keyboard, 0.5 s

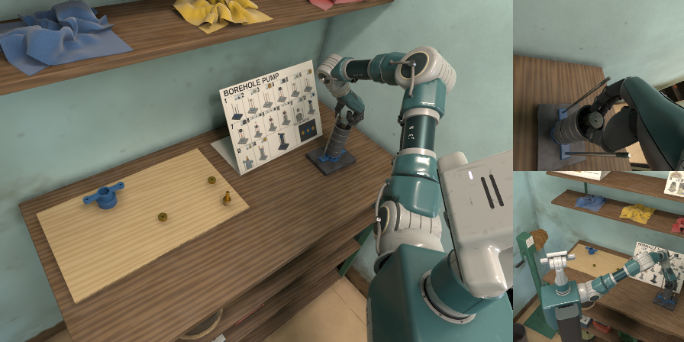R 389 700 934, 0 100 0, 100 0 0, 23, tips 13 28 124, 24 65 125, 7 66 125, -10 40 63, -21 39 57. Base. Camera 886, 8 72 69, 99 -12 0

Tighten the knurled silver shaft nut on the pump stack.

> d1 q2 x19 thumb 3 16 -5 index -1 -6 -2 middle -1 -7 -3 ring 0 0 -1 little 0 0 -1
